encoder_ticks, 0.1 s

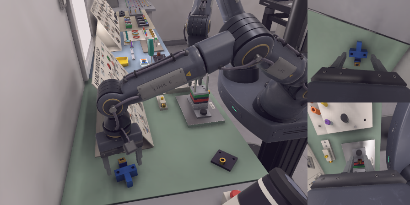R joints -26 29 17 115 -29 54 -26, 329 -12 875, -1 0 -100, -100 3 1, 30. L joints 9 54 1 52 -22 72 -79, 629 319 829, 0 0 -100, 97 23 0, 76. Torso joints 429. Base. Camera 587 753 1323, -10 -82 -56, -99 14 -4
1757,2381,2240,3360,1721,2665,1751,30,2149,2665,2060,2644,1798,2862,1155,76,429,0,0,2048

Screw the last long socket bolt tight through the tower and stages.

1758,2422,2223,3385,1684,2605,1758,30,2149,2665,2059,2644,1798,2862,1155,76,429,0,0,2048
